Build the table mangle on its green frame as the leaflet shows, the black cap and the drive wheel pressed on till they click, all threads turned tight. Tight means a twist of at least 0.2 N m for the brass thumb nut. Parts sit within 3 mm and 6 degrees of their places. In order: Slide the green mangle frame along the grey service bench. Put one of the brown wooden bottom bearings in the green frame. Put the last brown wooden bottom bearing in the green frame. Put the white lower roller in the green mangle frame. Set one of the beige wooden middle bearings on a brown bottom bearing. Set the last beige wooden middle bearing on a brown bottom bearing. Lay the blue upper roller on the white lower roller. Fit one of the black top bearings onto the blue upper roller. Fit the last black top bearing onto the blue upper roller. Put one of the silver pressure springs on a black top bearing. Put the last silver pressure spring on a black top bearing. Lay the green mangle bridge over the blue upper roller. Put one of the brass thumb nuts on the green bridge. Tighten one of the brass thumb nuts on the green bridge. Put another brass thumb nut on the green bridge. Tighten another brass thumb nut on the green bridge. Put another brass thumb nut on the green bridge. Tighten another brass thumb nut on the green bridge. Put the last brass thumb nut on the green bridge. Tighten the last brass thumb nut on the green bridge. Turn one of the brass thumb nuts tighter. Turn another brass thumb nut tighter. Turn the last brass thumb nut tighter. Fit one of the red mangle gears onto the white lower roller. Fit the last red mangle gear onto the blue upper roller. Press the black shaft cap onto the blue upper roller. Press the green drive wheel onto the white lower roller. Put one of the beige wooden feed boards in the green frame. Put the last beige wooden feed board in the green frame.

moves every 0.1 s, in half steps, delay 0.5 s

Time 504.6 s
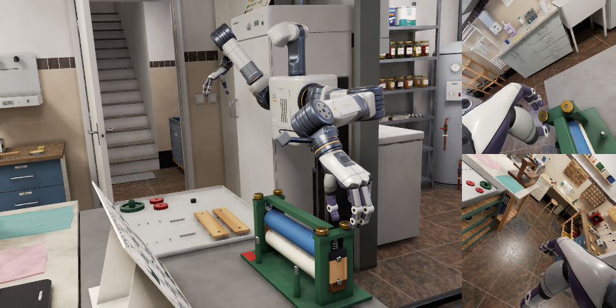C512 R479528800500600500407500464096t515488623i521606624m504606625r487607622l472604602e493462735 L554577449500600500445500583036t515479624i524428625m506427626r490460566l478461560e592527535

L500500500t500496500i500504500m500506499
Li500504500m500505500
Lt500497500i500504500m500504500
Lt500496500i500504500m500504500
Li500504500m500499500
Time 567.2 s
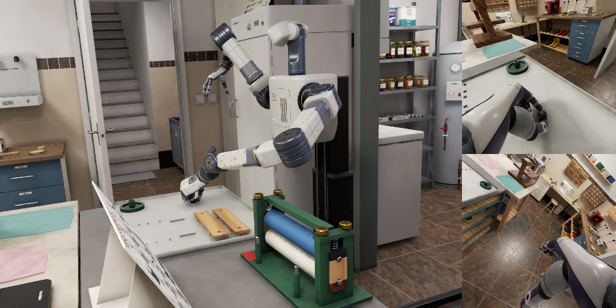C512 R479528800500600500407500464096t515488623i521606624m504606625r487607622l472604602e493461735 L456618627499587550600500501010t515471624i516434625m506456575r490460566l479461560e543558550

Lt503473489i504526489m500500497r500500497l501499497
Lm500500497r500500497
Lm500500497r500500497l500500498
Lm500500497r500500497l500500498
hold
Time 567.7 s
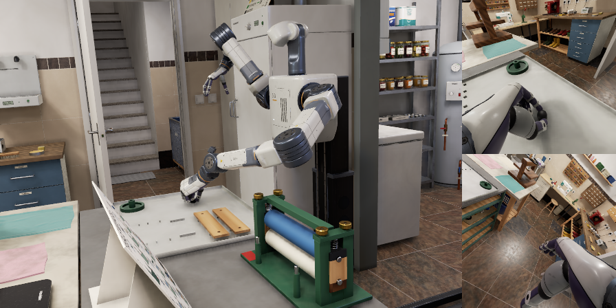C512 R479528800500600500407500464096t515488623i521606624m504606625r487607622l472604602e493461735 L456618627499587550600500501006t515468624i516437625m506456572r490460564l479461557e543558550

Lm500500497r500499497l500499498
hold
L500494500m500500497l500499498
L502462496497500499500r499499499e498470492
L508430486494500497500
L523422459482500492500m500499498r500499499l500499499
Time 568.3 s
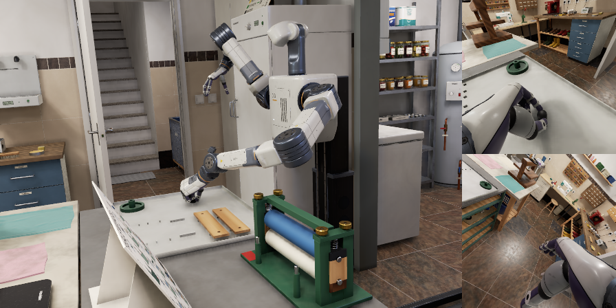C512 R479528800500600500407500464096t515488623i521606624m504606625r487607622l472604602e493461735 L456618627499587550600500501006t515467624i516437625m507456567r490460559l479460553e543558550

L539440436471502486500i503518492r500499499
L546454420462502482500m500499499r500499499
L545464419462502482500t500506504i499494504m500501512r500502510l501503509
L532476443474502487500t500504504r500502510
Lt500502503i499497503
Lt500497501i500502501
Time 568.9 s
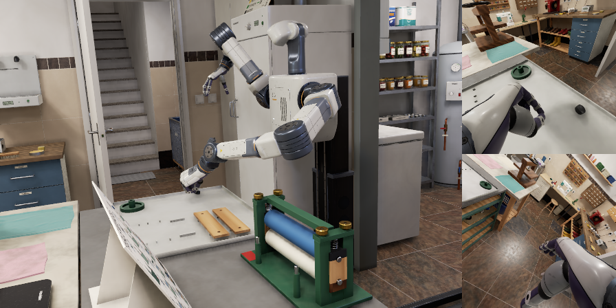C512 R479528800500600500407500464096t515488623i521606624m504606625r487607622l472604602e493461736 L458608623501589546600499501000t516457621i518448622m507456563r490458557l478459551e544550547

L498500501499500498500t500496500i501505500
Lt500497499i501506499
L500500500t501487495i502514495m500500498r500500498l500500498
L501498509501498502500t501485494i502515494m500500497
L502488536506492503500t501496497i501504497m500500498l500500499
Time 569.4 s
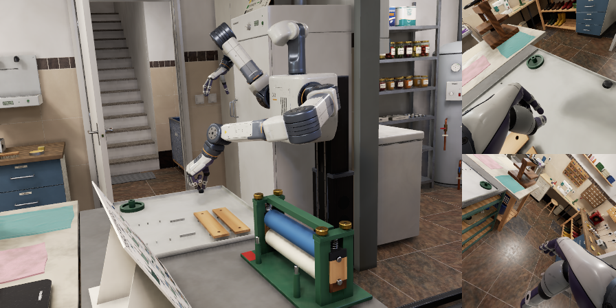C512 R480528800500600500407500464096t515488623i521606624m504606625r487607622l472604602e493461736 L467600608511596524599489501000t515461624i516443626m507457574r490460566l479461559e549540542

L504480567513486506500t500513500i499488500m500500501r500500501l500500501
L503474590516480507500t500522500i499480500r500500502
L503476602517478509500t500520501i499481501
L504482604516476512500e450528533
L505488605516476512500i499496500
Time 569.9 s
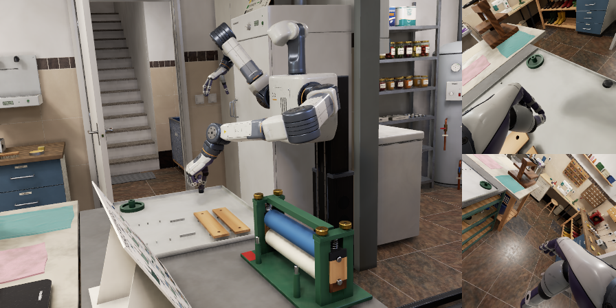C512 R479528800500600500407500464096t515488623i521606624m504606625r487607622l472604602e493461736 L467600608511596524599488502000t515458624i516448625m507456573r490460565l479461558e548540543

L505494605516476512500
L505504605516478512500i499500500
L505520596516480512500i500501500
L504538579513482511500e465562555
L503550545
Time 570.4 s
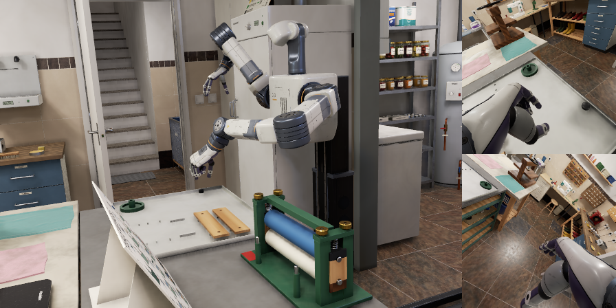C512 R479528800500600500407500464096t515488623i521606624m504606625r487607622l472604602e493461736 L467595629500593536599494516021t515478624i516428626m507456574r490460566l478461559e541545547

L501548518
L501532502
hold
hold
hold
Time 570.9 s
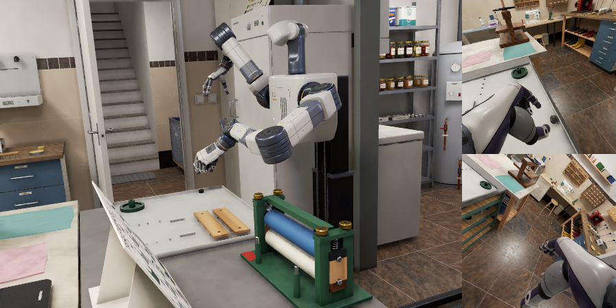C512 R479528800500600500407500464096t515488623i521606624m504606625r487607622l472604602e493461735 L468597653484587546594500533022t515479624i515428626m507456574r490460566l478461559e529558560

L484520509
L470540515502500499500
L467552519
L475548512e491520521
L488546507e499518514
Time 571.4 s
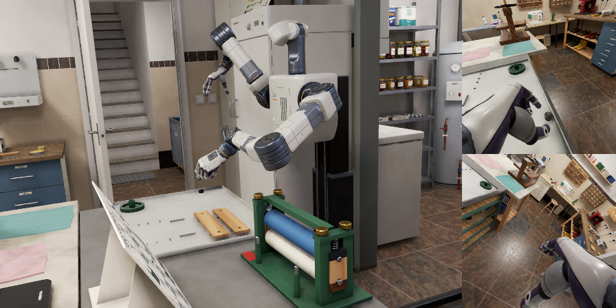C512 R479528800500600500407500464096t515488623i521606624m504606625r487607622l472604602e493461736 L468604655482587547594500534022t515479624i515428626m507456574r490460566l478461559e529562563

L495542503e503518510
L500528500
hold
hold
hold
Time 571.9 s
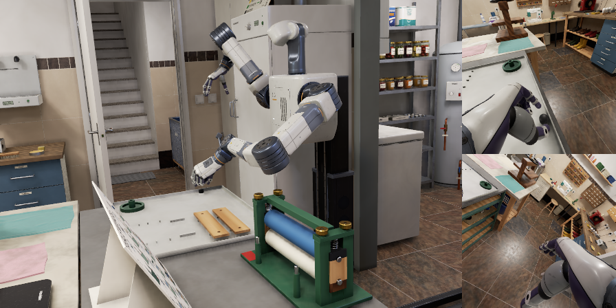C512 R479528800500600500407500464096t515488623i521606624m504606625r487607622l472604602e493461736 L463612658483586547594499534022t515479624i515428626m507456574r490460566l478461559e527567567

hold
Lt500496500i500506500
hold
Lt500496500i500506500
Lt500496500i500506500
Li500506500
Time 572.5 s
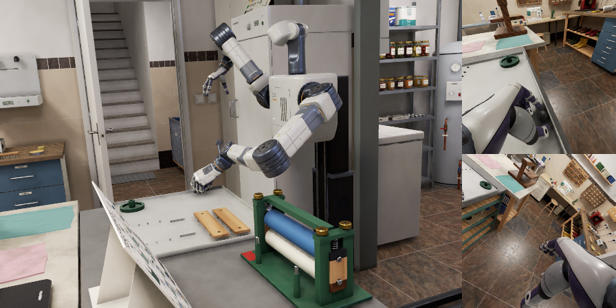C512 R479528800500600500407500464096t515488623i521606624m504606625r487607622l472604602e493461736 L462618658483586547594500534022t515479624i515428626m507456574r490460566l478461559e528569568

Lt500497500i501506500
Lt500496500i501506500
Lt499500500i500502499
Lt501490497i502511496m500500499r500500499l500500499
Lt502479493i504521491m500500497r500500497l501500497
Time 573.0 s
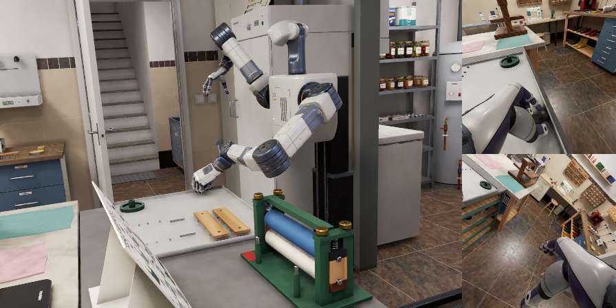C512 R479528800500600500407500464096t515488623i521606624m504606625r487607622l472604602e493461736 L462618658483586547594500534013t515474624i515436626m507456574r490460566l478461559e528569568

Lt503471489i505526488
Lt503473490m500500497r500500497
Lt503477492i503524490m500500497r500500497l501499497
Lt502485496i502516494m500500497
Lt502489497i502512496m500500497r500500497
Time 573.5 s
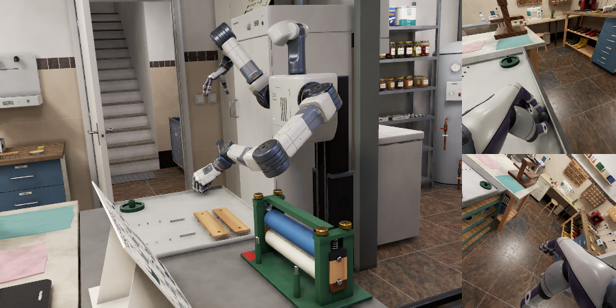C512 R479528800500600500407500464096t515488623i521606624m504606625r487607622l472604602e493461736 L462618658483586547594500534009t515473624i516440625m507456573r490460566l478461559e528569568

Lm500500497r500500497l500500498
Lm500500497l500500498
Lm500500497r500499497
hold
L500494500m500499498l500499499
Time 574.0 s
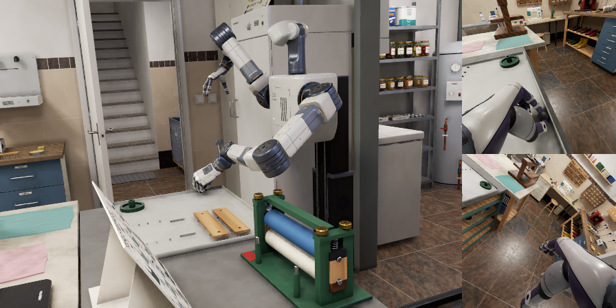C512 R479528800500600500407500464096t515488623i521606624m504606625r487607622l472604602e493461736 L462618658483586547594500534008t515472624i516441625m507456568r490460561l479460554e528569568

L502464496497500499500
L505432485495500499500r499499499
L516422456486500492500e493434467
L529436426476502486500t501486497i502513496r499498499l500499499e504422454
L535452404469502483500t502483495i503516494e514418448
L540462396466502480500t502480494i503519493
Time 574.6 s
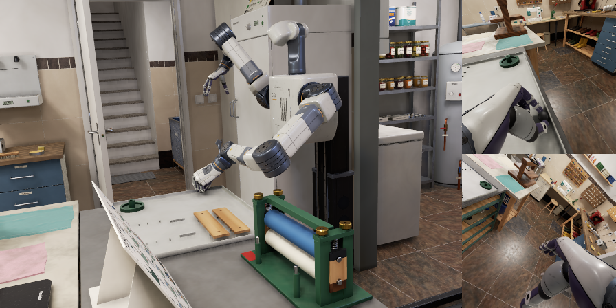C512 R479528800500600500407500464096t515488623i521606624m504606625r487607622l472604602e493461736 L462618658483586547594500534009t516472624i516441625m507456564r490459557l479460552e528569568

L539466395466502480500t502478493i504522491
L539468395464504481500t502475491i504524489
L539470395464504481500t503473490i505526488e535438461
L540474394463502480500e536438463
L540476394465502479500m500500499
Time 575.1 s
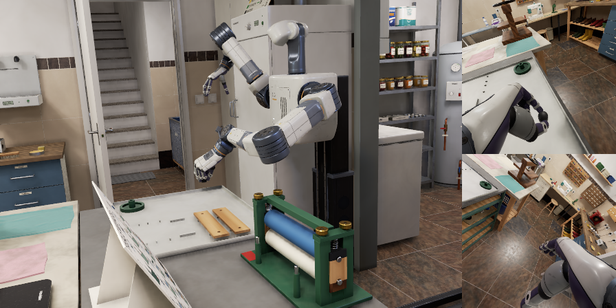C512 R479528800500600500407500464096t515488623i521606624m504606625r487607622l472604602e493461736 L467603645489593535594498534009t516472624i516440625m507455563r490457556l478458551e528555560

L540480394465502479500
L540484394464502481500
L540486394464502481500
L540490394463502480500e543468478
L540492394463502480500e544472480
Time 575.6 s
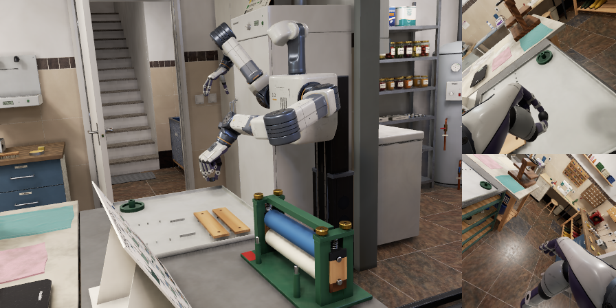C512 R479528800500600500407500464096t515488623i521606624m504606625r487607622l472604602e493461736 L476596619504600507594494533008t515471624i517441625m507455563r490457556l478458551e536540549

L539496392464502481500e546478483
L539500392464502481500e549486481
L540502394464504481500e548488484
L540504394464504481500
L541508391463502480500
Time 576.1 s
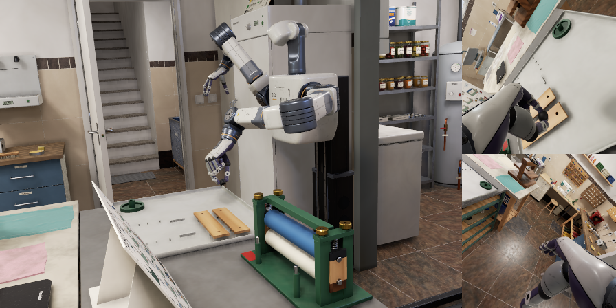C512 R479528800500600500407500464096t515488623i521606624m504606625r487607622l472604602e493461736 L487592592519596478593489534008t516471624i516441625m507455562r490457556l478458551e547532542

L541512391464502481500
L541516391462502482500
L542518393464502481500e543506491
L542520393467502482500e546504492
L541518395470502485500e549502493
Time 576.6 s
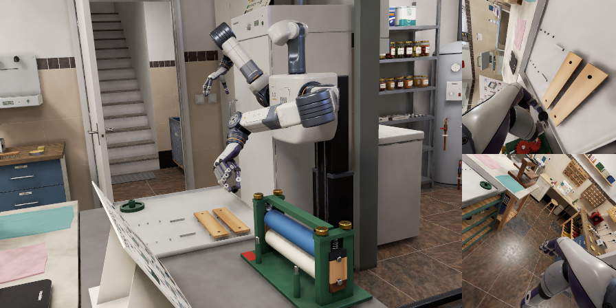C512 R479528800500600500407500464096t515488623i521606624m504606625r487607622l472604602e493460736 L497591565532581451592485536008t516471624i516441625m507455562r490457556l478458551e559528538

L537512412482502492500e554502494
L529504430491502496500
L518500460
L509500483
hold
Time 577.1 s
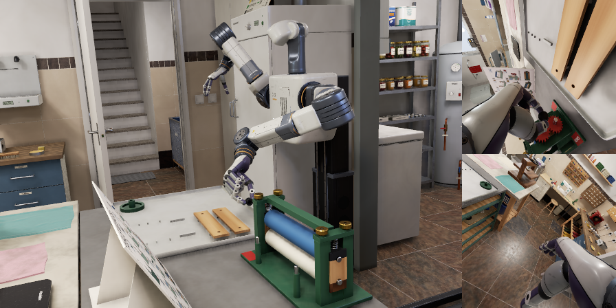C512 R479528800500600500407500464096t515488623i521606624m504606625r487607622l472604602e493461736 L507594538542557430590482539008t516471624i516441625m507455562r490457556l478458551e571530536

L498500501
hold
hold
hold
L498498497
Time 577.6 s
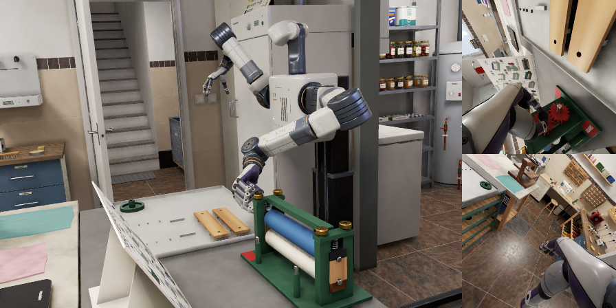C512 R480528800500600500407500464096t515488623i521606624m504606625r487607622l472604602e493461736 L513595523543549425590482540008t516471624i516441625m507455562r490457556l478458551e580530535

L498496492
L498496489501498502500
L503498489
L505500488
L506500487
L506500487
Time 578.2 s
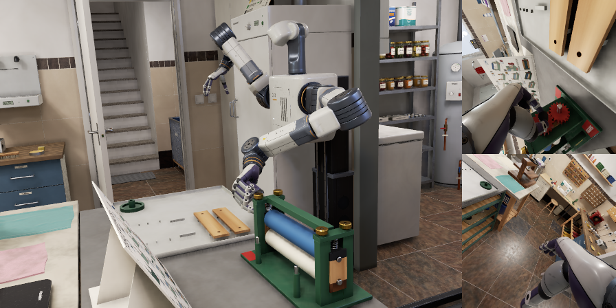C512 R480528800500600500407500464096t515488623i521606624m504606625r487607622l472604602e493461736 L513595523543549425590482540008t516471624i516441625m507455562r490457556l478458551e581530535

L505500488
L505500488
L506500490
L505500493
hold
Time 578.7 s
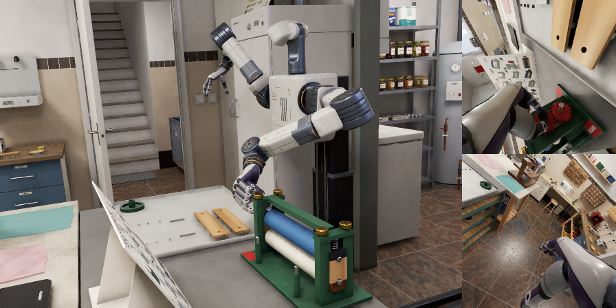C512 R479528800500600500407500464096t515488623i521606624m504606625r487607622l472604602e493461736 L514594521544550425590482541008t516471624i516441625m507455562r490457556l478458551e583530535

L501500497
hold
hold
L504500491t504463483i507534481
L506500487t505460480i508537478
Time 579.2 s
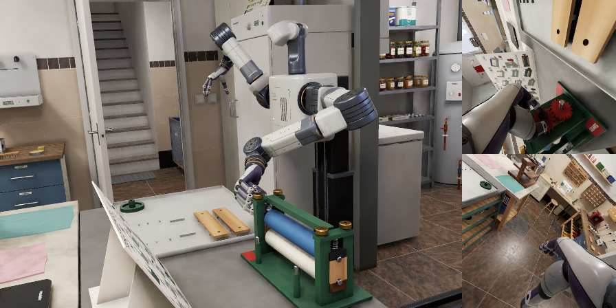C512 R479528800500600500407500464096t515488623i521606624m504606625r487607622l472604602e493461736 L515594518543550425590482540008t516471624i516441625m507455562r490457556l478458551e585530535

L508500482498500501500t505459479i509539477
L510500481
hold
hold
L508502482
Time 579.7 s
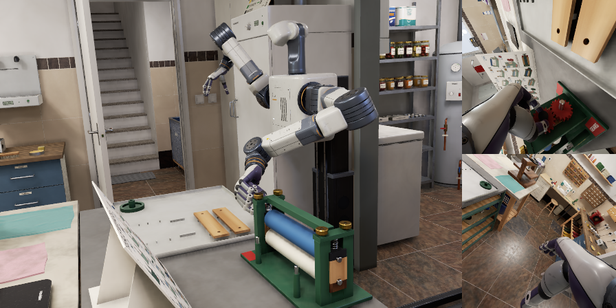C512 R479528800500600500407500464096t515488623i521606624m504606625r487607622l472604602e493461736 L515594518543550425590482540008t517471624i516441625m507455562r490457556l478458551e585530535

Lt502460480
hold
L505502488t500463483i507536480
L501502502t500466485i507534483
L498502508t499482494i503518493
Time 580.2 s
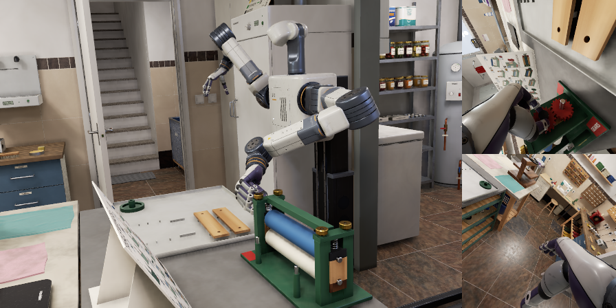C512 R479528801500600500407500464096t515488623i521606624m504606625r487607622l472604602e493461736 L515594517542550425590483539007t519470624i516441625m507455562r490457556l478458551e587530535

Lt501500500i500501500
Lt502502500i500499499
Lt502504500i500497500
Lt500507500i500492499m500500502r500501502l500501501
Lt498507500i500490499m500503504r501503503l501503503
Lt497502501i500493500m499500506r500502506l501502505
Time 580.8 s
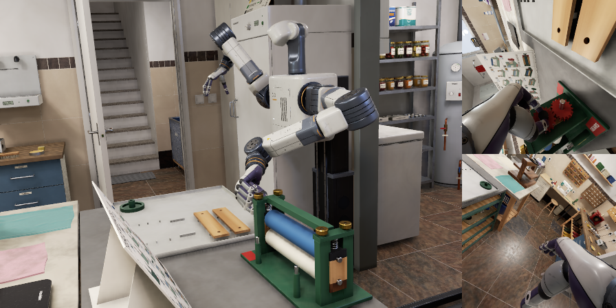C512 R479528800500600500407500464096t515488623i521606624m504606625r487607622l472604602e493461735 L515594518543550425590483540008t517471624i516440626m507455562r490457556l478458551e586530535

Lt497499500i499498500m499500506r500501504
L496500509m500500506r500500503l500500502
L493500525i500501500m500501505r500500502l500500503
L492502530t499495500i500504500m500500504r500500505l500500504
Lt499496500r500500504
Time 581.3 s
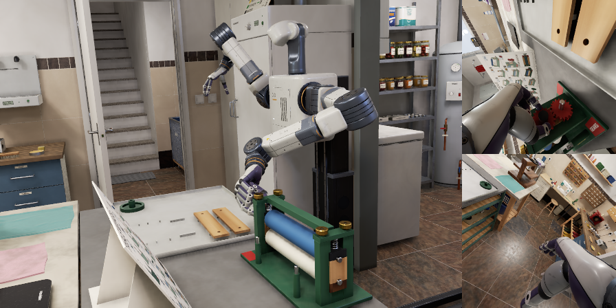C512 R479528800500600500407500464096t515488623i521606624m504606625r487607622l472604602e493461736 L515594518543550425590483541020t518478624i515431625m507457565r490459558l478460553e585530535

L497500506i500504500
Lt500496500i500504500m500500501
Li500504500
Lt500496500i500504500
Lt500497500i500504500
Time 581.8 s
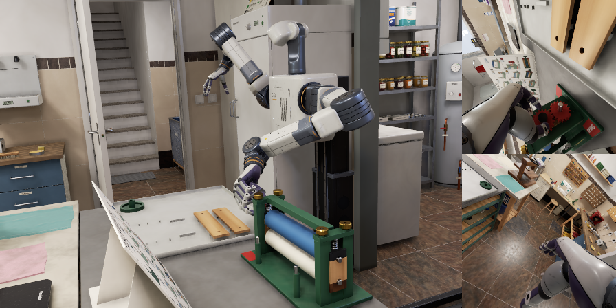C512 R479528800500600500407500464096t515488623i521606624m504606625r487607622l472604602e493461736 L514594522543550425590483540016t515475624i515431625m506457573r490460565l478461558e583531535

Lt500497500i500504500
Lt500496500i501505500
Li501505500
Lt500496500
Lt500498499i500503499
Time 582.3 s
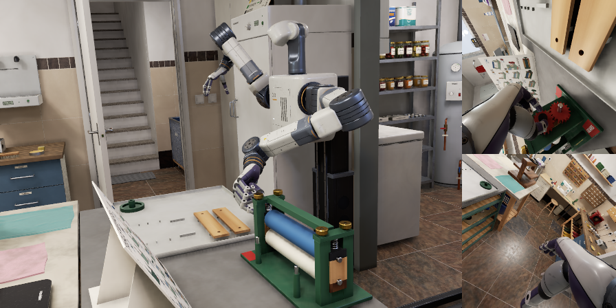C512 R479528800500600500407500464096t515488623i521606624m504606625r487607622l472604602e493461736 L513594523543550425590483540008t515469624i515437625m506457574r490460566l478461559e582531535

Lt501489497i502511496m500500498r500500498l501500499
Lt500497499i500504499m499500500r500500499l501500500
Lt501490497i502510497m500500498r500500498l500500498
Lt501490496i501510496m500500497r500500497l500500497
Lt499504501i499496501m500500501r500500501l500500501
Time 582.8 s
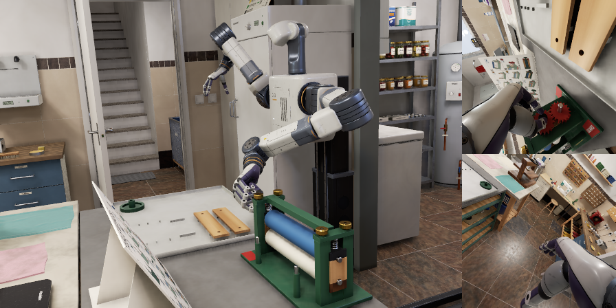C512 R479528800500600500407500464096t515488623i521606624m504606625r487607622l472604602e493461736 L513594523543550425590483540000t515464624i516443625m506457574r490460566l478461559e582531535

Lt500503502l500500502
Li499495502m500500502r500500502l500500502
Lt500501501m500500501r500500501l500500501
hold
L502500499
L504500495
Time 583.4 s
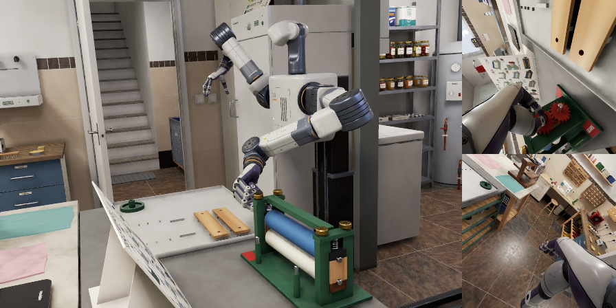C512 R479528800500600500407500464096t515488623i521606624m504606625r487607622l472604602e493461736 L513594523543550425590483540000t515460623i517449624m506457572r490460563l479461557e582531535

L506500490
L506500487
L505500485
L507500484
L508500482e512494497
L509502483i500500499e507494500
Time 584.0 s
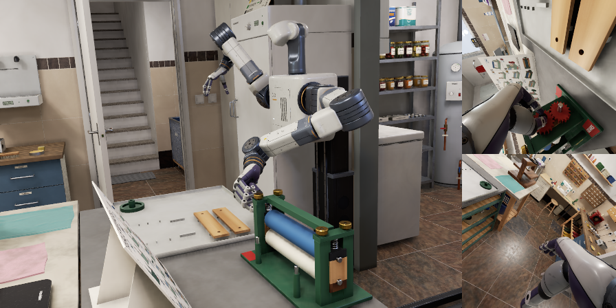C512 R479528800500600500407500464096t515488623i521606624m504606625r487607622l472604602e493461736 L514594522543550425590483540000t515463625i516444626m506457574r490460566l478461560e582531535

hold
Lt498498499
hold
hold
L502502496t499499500
